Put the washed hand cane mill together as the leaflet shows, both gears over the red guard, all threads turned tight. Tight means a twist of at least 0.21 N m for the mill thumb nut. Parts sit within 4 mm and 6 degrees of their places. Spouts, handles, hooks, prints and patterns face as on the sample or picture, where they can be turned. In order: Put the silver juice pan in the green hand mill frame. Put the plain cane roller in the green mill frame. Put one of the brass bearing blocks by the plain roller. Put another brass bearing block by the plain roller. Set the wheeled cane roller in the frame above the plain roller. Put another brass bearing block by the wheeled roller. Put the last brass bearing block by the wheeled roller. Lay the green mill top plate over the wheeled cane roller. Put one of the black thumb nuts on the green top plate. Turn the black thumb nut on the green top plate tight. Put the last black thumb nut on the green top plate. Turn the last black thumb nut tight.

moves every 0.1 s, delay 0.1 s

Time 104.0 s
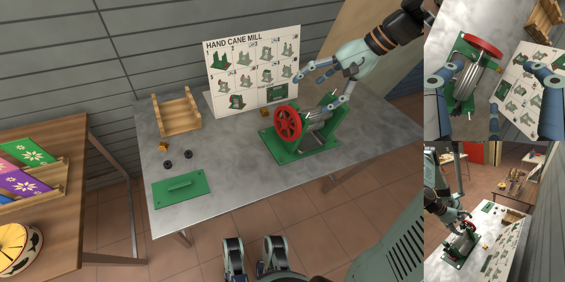C555 R567586359461591514470474592109t500435647i553530647m446531647e558513270

R448513495495507496500t500507500i490494500m510494500
R449516496496507496500t500508500i490494500m510494500
R449517496496507496500t500508500i490494495m510494497
R448518495496507495500t500508500i489494491m510494492
R449518495496507495500t500509500i489494487m511494488
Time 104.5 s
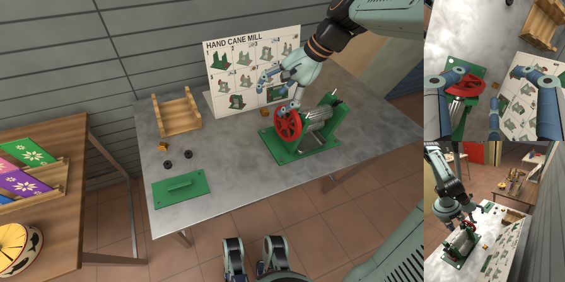C555 R539593356471595510481484597076t500447647i536521644m462522645e551511265

R449518495496507496500t500511496i496498494m504498494
R448519496496507496500t500512492i497499495m504498494
R449518496497507496500t500512489
R448518496497507496500t500510492i497498498m503498498
R448518495497507496500t500511498i489493494m511494495
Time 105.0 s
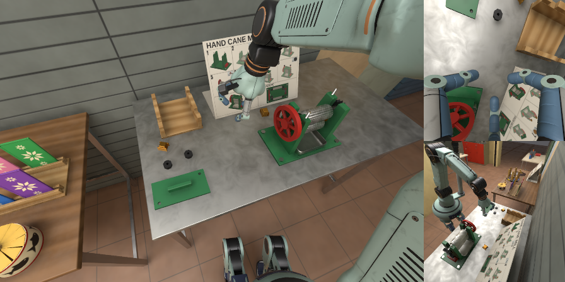C555 R511603353482598507492492599050t500465637i528516633m472516634e544513271

R448518496497507496500t500499500i500500499m500500499
R449518496497507496500t500499497i501501500m500500499
R448519495497508495500t500497496i506503502m495503501
R448519495497508495500
R448519496497507496500i502501501
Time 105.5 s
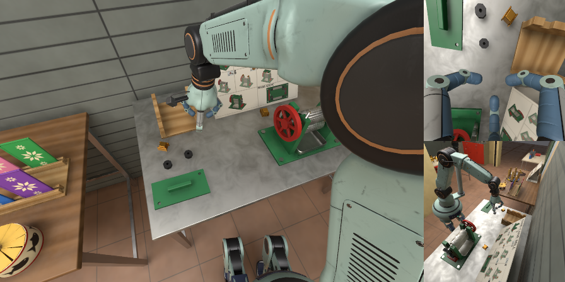C555 R482614350492600503506498600046t500468633i526515632m474515632e530521281

R449520496498507496500
R451522496499506496500
R456523496499504498500
R465523497499502499500
R476521498500501500500
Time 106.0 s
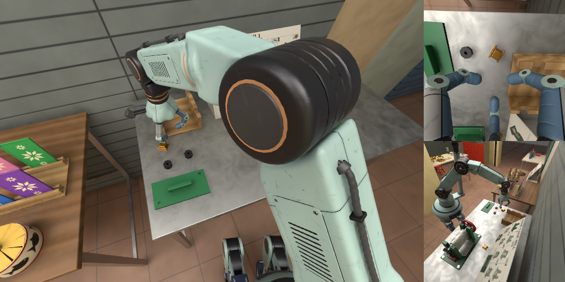C555 R457625348500600500516500599048t500468632i528516633m472516632e512535289

R488519499
R496514499
R500506500
R500501500
R500500500
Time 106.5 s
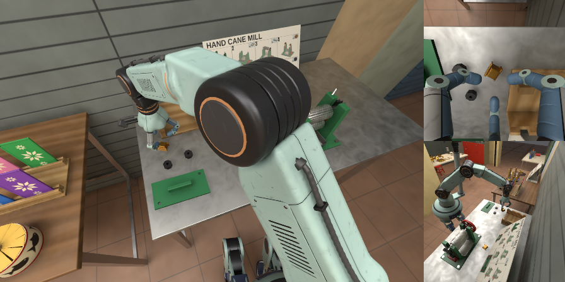C555 R452633347500600500517500599048t500468632i528516633m472516632e510538290

hold
hold
R500508501
R500517501500501500500
R500521501
R500519501
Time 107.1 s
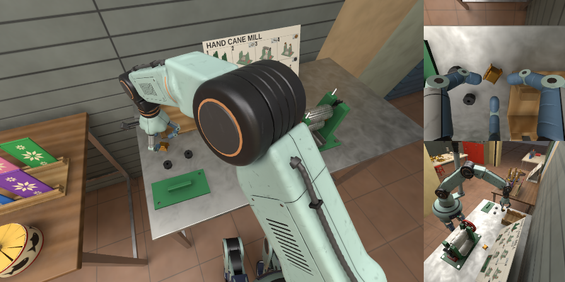C555 R452639347500600500517500598048t500468632i528516633m472516632e509540291

R500516500
R500513500
R500507500
hold
hold
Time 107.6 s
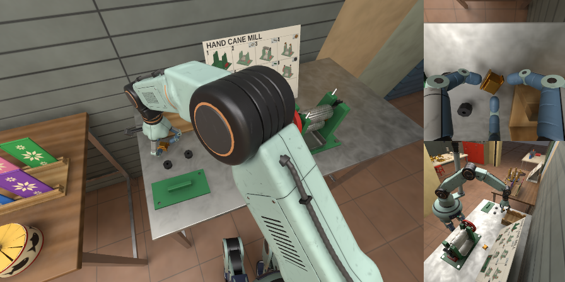C555 R452644348500600500517500598048t500468632i528516633m472516632e507542293

Rt500505500i496498500m504497500
hold
Ri496498500m504498500
Rt500506500i496498500m504498500
Ri496498500m504498500
Rt500501500i496497500m504498500
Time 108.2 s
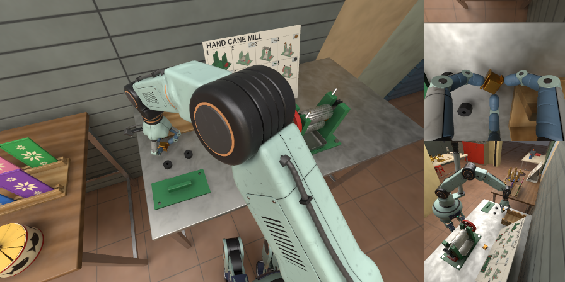C555 R452644348500600500517500598036t500475633i523513633m477513633e507542292

Rt500501499i497498498m503498498
Rt500502498i496497497m504497497
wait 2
Rt500503499i496497498m504497498
Rt500504498i495497497m505497497
Ri494497497m506496497
hold
Rt500505497i493496496m507495496
R500499500t500506497i492495496m508495496
R500488500i491495495m509494495
R503476499500499500500
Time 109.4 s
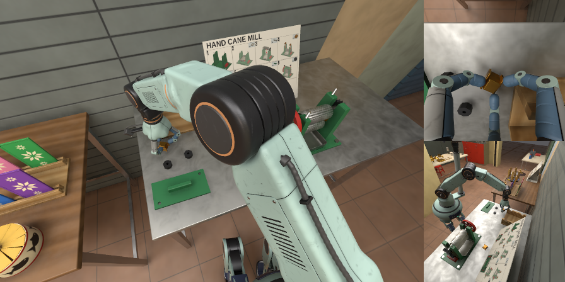C555 R452643347500600500517500598034t500475632i522512632m478512632e508542292

R516468496500497500500t500508496i490494494m510494494
R530467493500493500500
R540470491501486500500t500509495i489493493m512493493
R544474490501480499500i488493493
R546476489500475499500
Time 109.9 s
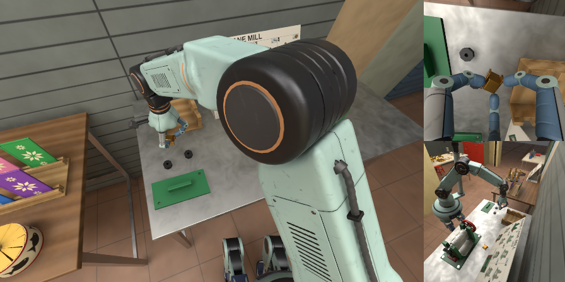C555 R465627344499600501501499600034t500475632i522512632m478512632e521527284

R547477489500473499500
R548478490501472500500
R549478490501471500500
R549478491501472499500
R548478494500472499500
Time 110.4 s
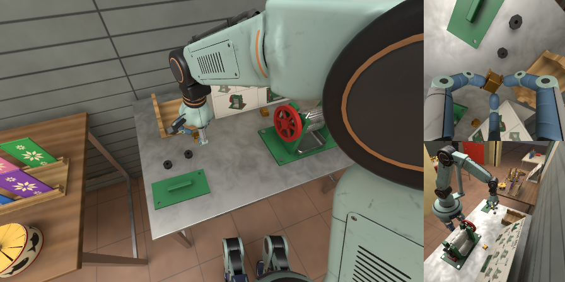C555 R492615339498600503452497587034t500475632i522512632m478512632e538514270

R547478496500472500500
R548477498500472500500
R548477501501472500500
R548477503501471500500
R548476506500471499500
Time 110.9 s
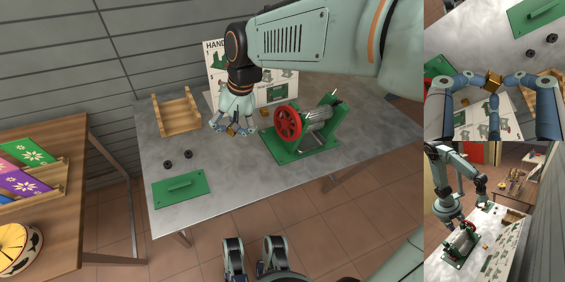C555 R518603338495600502414495551034t500475632i522512632m478512632e548508259

R547475509500472499500
R547476513500472500500
R546476515500472500500
R545478516500472500500
R545480516500473500500
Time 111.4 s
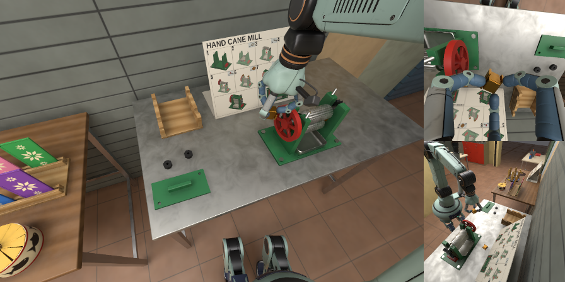C555 R543589344493600500400493500034t500475632i522512632m478512632e550509260

R546486517500477500500
R545495517500481500500t500510495i488492493m512492493
R535510513500488499500
R520522508501495499500
R508522503501498499500
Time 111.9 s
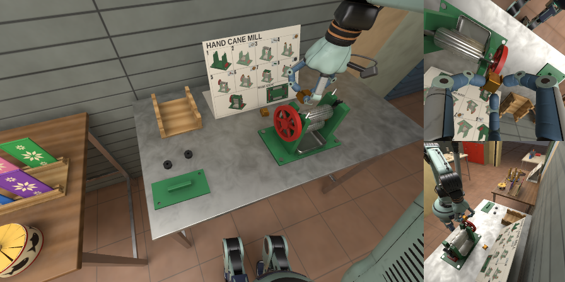C555 R565588352493600497406492467034t500474633i522512632m478512632e554512269

R503518501
R500510500
R500504500
R500500500
hold
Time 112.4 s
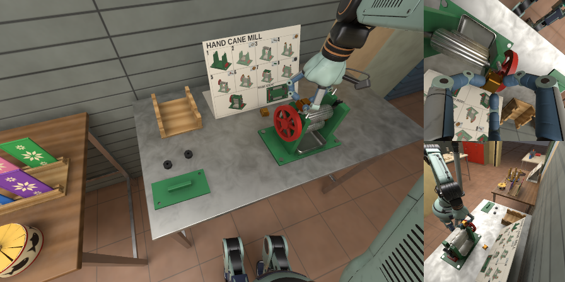C555 R566595353494600498406493466034t500474633i522512632m478512632e554513270

hold
R500503500
R500506500500500499500
R500509501
R500510500
R500511500
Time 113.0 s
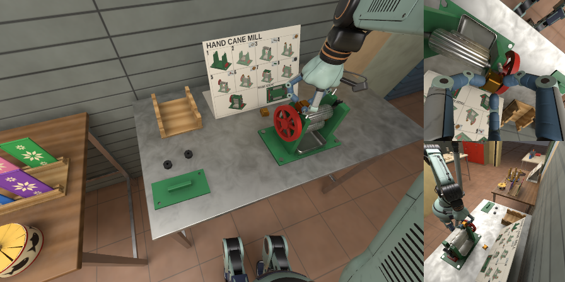C555 R566598353494600498406494466034t500474633i522512632m478512632e554513271

R500511500
R500510500
R500508500
R500504500
hold
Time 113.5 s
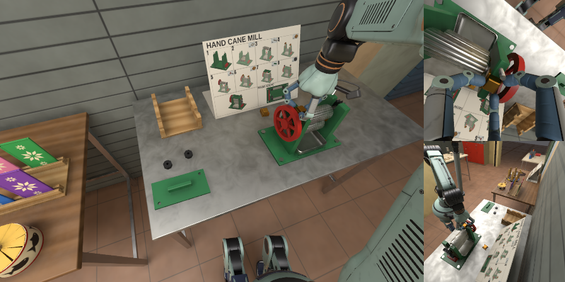C555 R566603353494600498406494466034t500474633i522512632m479512632e554514272

hold
R500502500t500506497i494496497m506496497
Rt500501500i499500500m501500500
Rt500498500i502501500m498501500
Rt500495500i504503500m496502500
R499500500t500494500i505504500m495504500
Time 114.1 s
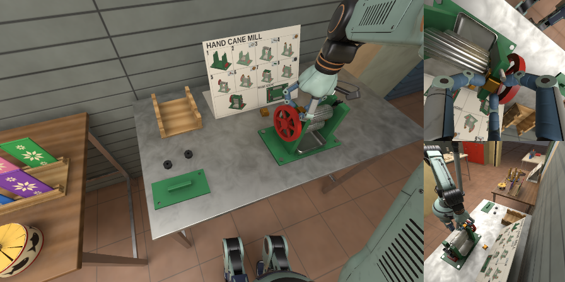C555 R566603353494600498406494466035t500473633i522511632m478512632e554514273

R499500500i506505501m495504501
Rt500499499i505505501m496504500
Ri504505501m497504500
hold
Ri502504501m498503501
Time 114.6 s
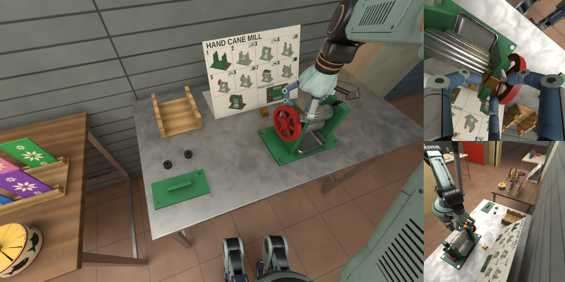C555 R566603353494600498406494466047t500469632i528514632m472515632e554514272

Rm499503501
Ri501504501
Ri501504502m500503501
R498495502500501499500t500499500i501505502m499503501
R497486508500502499500
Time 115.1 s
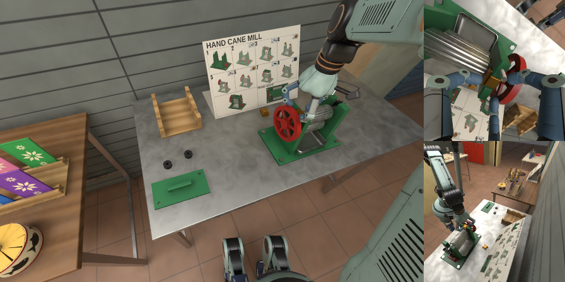C555 R566603353494600498406494466048t500469632i529515632m472516632e554514273

R495484516499510500500m500501501
R494490523499522500500i500501500m501499500
R494497525499530499500i499497499m501498499
R495498523499534499500
R495499520499535499500m501499500
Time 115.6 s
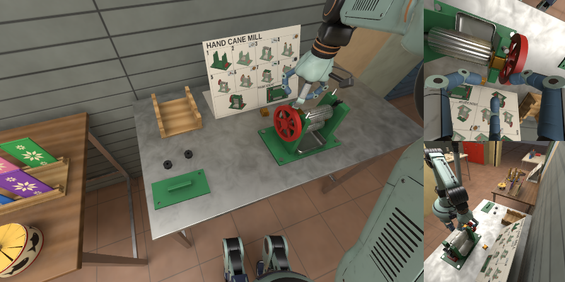C555 R564598363495600498400495501050t500468632i529518633m472517632e555519281

R495500519499534499500
R496500519499533499500
R496500519499534499500
R496501518499535499500
R496503518499534499500
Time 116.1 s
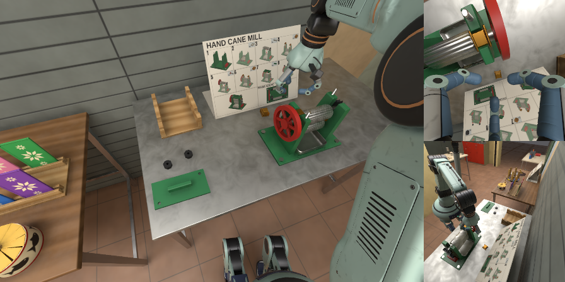C555 R561598374496600498421499561048t500468632i528516633m473516633e555525290

R496504518500533499500
R496506518500534499500
R496508516500534499500
R496511515499534499500
R496512514500533500500
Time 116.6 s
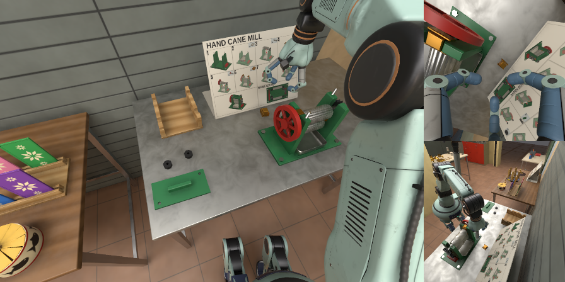C555 R559601383498600498474501597048t500468632i528516633m473516633e554533298

R497513513500534500500
R498514511500534499500
R498517509500533499500
R498517508500533499500
R499518506500534500500
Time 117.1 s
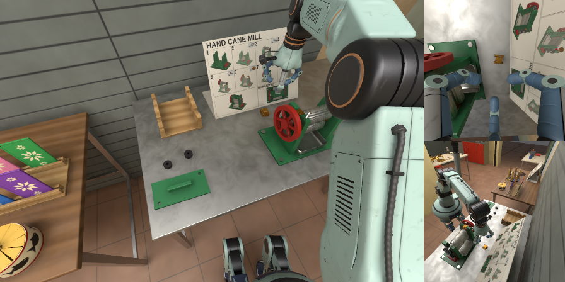C555 R557609389499600499537502593048t500468632i528516633m473516633e554539304

R499518505500534500500
R499519504500534499500
R499519504500534499500
R499519503501534500500
R499522502501532500500
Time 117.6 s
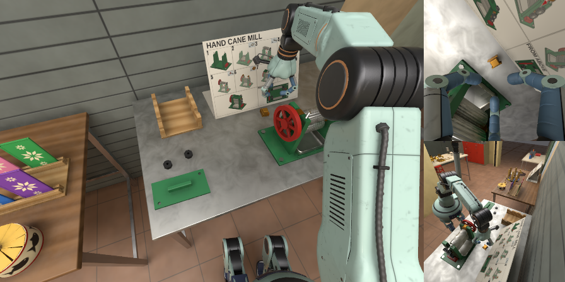C555 R557619392499600499586501552048t500468632i528516633m473516633e554542306

R500525501500526499500
R500525501500518499500
R500522500500509500500
R500514500500503500500
R500507500
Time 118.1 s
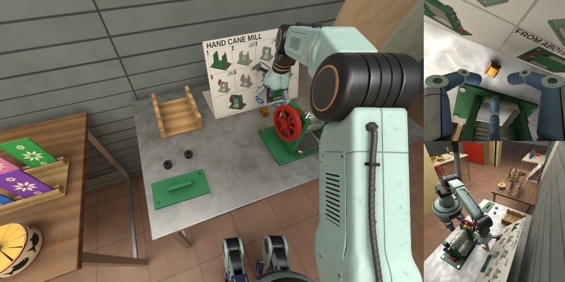C555 R557632392500600499598500519048t500468632i528516633m473516633e553546309

hold
hold
hold
R501509500
R501517500
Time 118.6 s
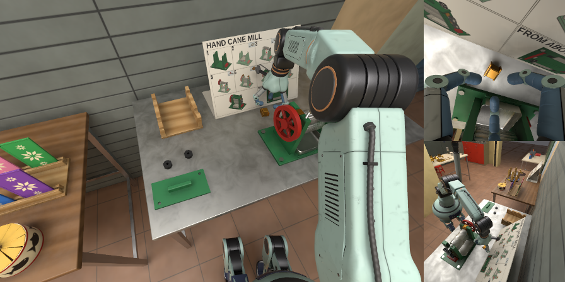C555 R557634392500600499598500519048t500468632i528516633m473516633e553546309

R500521500
R500521500501500500500
R500517500
R500513500
R500507500
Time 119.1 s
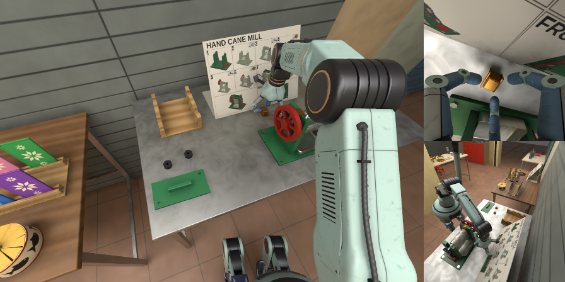C555 R557644392500600500598500519048t500468632i528516633m473516633e553549311

hold
hold
Rt500504500i495497500m504497500
hold
Rm504497500
Ri496497500m504497500
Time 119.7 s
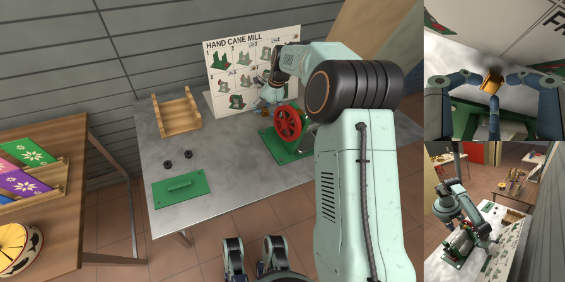C555 R557645392500600500598500519040t500471632i524514633m476514633e553549311

Rt500506500i496497500m505498500
Ri500500499m500500499
Rt500501499i497499498m503499498
R500501500t500504497i491495495m509495495
Rt500507495i486491492m514491492
Rt500509495i486492492m514492492
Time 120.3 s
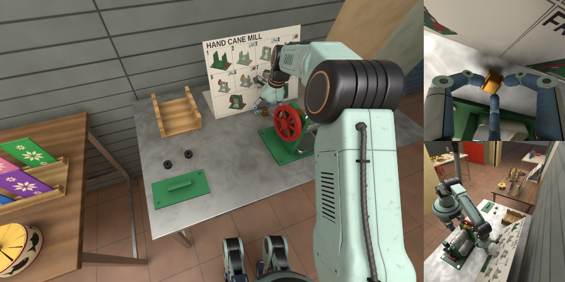C555 R557645392500600500598500519034t500474632i521513632m479513632e553549311

Rm513492492
hold
hold
Ri487492492
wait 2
R500488500
R500475500
R500462500
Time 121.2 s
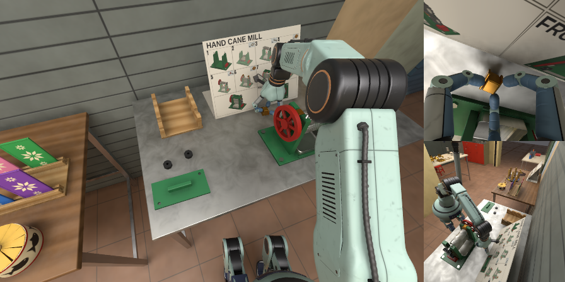C555 R557640392500600500598500519034t500474632i521512632m479512632e553547310

R500453500500499500500
R503451497500498500500
R508451495500497500500
R518455490500497500500
R528461485499497500500
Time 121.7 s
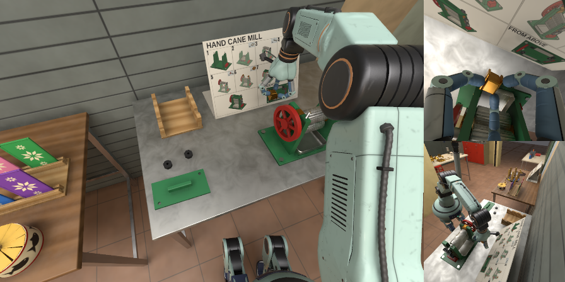C555 R561614390500600501597500523034t500474632i521512632m479512632e555538303

R535469481499497500500
R538473479500496500500
R539474478500496500500
R540474478499497500500
R540475478499497500500
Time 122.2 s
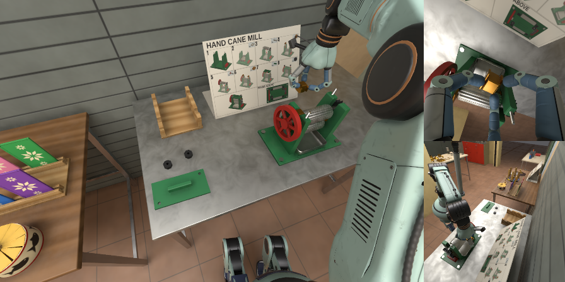C555 R582598379500600500596500529034t500474632i521512632m479512632e562529294

R539476479500497500500t500510494i487492493m512492493
R539476478500497500500
R537480479500497499500
R530495484499498499500
R521510489
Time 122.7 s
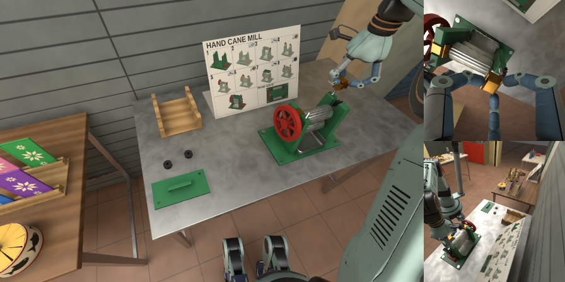C555 R601589368500600500594500534034t500474632i521513633m479512632e568525288

R511517495
R503515498500500500500
R500509500
R500503500
hold
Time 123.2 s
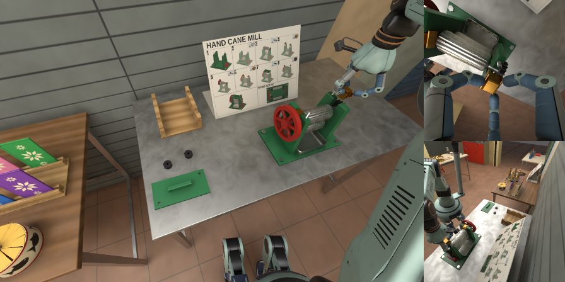C555 R604595367500600500594500534034t500474632i521513633m479512632e569525287

hold
R499503501
R499507501
R500509500500501501500
R500509500
R500510500
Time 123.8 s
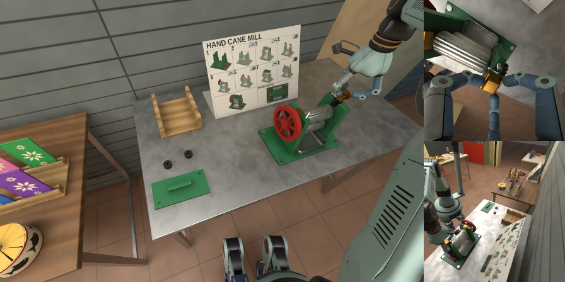C555 R604598367499600500594501533034t500474632i521513633m479512632e569526288

R500511500
R500513500
R500514500
R500511500
R500508500
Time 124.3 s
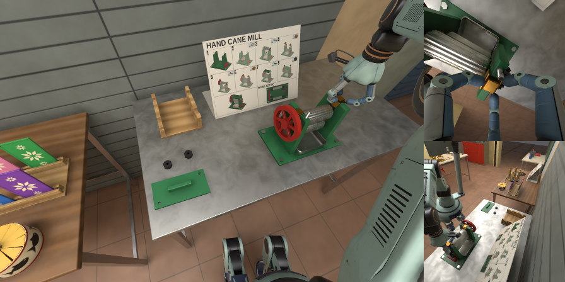C555 R604605367499600500594501533034t500474632i521513633m479512632e569526289

hold
Ri488491492
R500500501
hold
Rt500508495i491493494m509494495
Rt500503499i497498499m503498499
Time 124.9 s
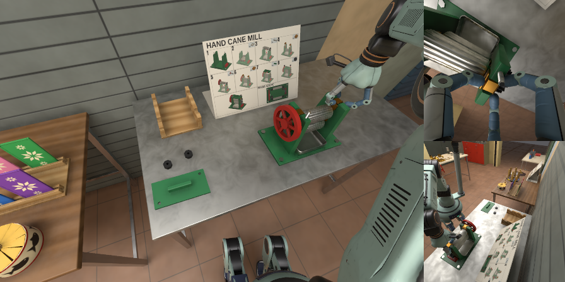C555 R604607367499600500594501533034t500474632i521512633m479512632e569527289

Rt500499500i501501500m499501500
Rt500497500i503502500m497502500
Rt500494500i505503500m495503500
Rt500496500i505503500m495503500
hold
